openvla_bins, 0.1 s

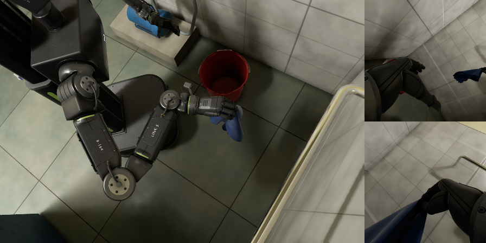R 165 -40 836, 84 27 46, 51 -17 -84, 0, tips 15 36 103, 18 45 106, 6 42 105, -10 43 100, -22 45 91. L -69 -438 1281, 20 91 -37, -98 18 -7, 81, tips 13 10 103, 18 -89 104, 3 -89 105, -11 -90 102, -24 -88 86. Camera 1591, -19 -30 -93

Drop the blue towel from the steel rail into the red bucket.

130 114 142 125 123 117 0 128 128 128 128 128 128 128 128 128 128 128 128 128 128 128 128 128 128 128 128 128 255 128 128 128 128 128 128 128 128 128 128 128 128 128 128 128
